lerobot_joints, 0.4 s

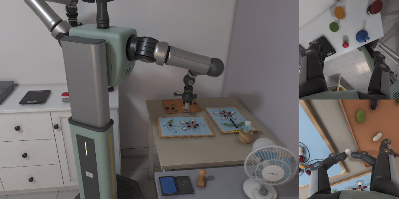R joints 59 65 -84 104 -65 -20 109, 458 -354 37, 10 2 -99, 96 25 11, 10, tips 0 -15 129, 23 87 141, 0 13 131, -23 87 141. L joints 13 134 -5 126 -70 41 -144, 341 443 427, 0 0 -100, 0 -100 0, 126, tips 0 76 145, 23 -74 147, 0 -74 147, -23 -74 147. Torso joints 776. Base. Camera -990 -733 839, 82 37 -44, 42 -91 1
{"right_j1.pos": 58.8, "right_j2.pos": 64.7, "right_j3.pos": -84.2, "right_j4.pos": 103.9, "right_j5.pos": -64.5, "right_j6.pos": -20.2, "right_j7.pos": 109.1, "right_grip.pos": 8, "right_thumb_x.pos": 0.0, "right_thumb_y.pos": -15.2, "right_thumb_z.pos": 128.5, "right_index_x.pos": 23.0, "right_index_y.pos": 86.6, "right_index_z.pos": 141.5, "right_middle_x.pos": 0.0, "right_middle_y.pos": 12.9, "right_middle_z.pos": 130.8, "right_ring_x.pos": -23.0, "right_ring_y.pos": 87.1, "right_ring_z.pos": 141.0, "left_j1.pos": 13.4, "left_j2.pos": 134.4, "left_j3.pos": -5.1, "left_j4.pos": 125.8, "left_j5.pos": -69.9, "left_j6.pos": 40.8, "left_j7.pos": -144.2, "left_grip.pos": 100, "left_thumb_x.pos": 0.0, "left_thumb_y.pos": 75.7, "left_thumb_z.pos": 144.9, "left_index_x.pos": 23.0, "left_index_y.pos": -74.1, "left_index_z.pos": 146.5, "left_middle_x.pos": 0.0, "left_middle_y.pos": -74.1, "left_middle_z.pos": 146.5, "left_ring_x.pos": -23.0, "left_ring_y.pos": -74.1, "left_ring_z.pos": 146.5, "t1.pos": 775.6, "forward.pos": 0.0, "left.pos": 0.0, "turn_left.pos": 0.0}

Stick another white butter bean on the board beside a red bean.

{"right_j1.pos": 53.9, "right_j2.pos": 78.5, "right_j3.pos": -85.1, "right_j4.pos": 107.7, "right_j5.pos": -56.0, "right_j6.pos": -15.9, "right_j7.pos": 90.9, "right_grip.pos": 0, "right_thumb_x.pos": 0.0, "right_thumb_y.pos": -12.7, "right_thumb_z.pos": 127.5, "right_index_x.pos": 23.0, "right_index_y.pos": 91.2, "right_index_z.pos": 137.5, "right_middle_x.pos": 0.0, "right_middle_y.pos": 7.8, "right_middle_z.pos": 127.3, "right_ring_x.pos": -23.0, "right_ring_y.pos": 87.0, "right_ring_z.pos": 141.1, "left_j1.pos": 13.3, "left_j2.pos": 134.5, "left_j3.pos": -5.0, "left_j4.pos": 125.8, "left_j5.pos": -69.8, "left_j6.pos": 40.7, "left_j7.pos": -144.2, "left_grip.pos": 100, "left_thumb_x.pos": 0.0, "left_thumb_y.pos": 75.7, "left_thumb_z.pos": 144.9, "left_index_x.pos": 23.0, "left_index_y.pos": -74.1, "left_index_z.pos": 146.5, "left_middle_x.pos": 0.0, "left_middle_y.pos": -74.1, "left_middle_z.pos": 146.5, "left_ring_x.pos": -23.0, "left_ring_y.pos": -74.1, "left_ring_z.pos": 146.5, "t1.pos": 775.6, "forward.pos": 0.0, "left.pos": 0.0, "turn_left.pos": 0.0}
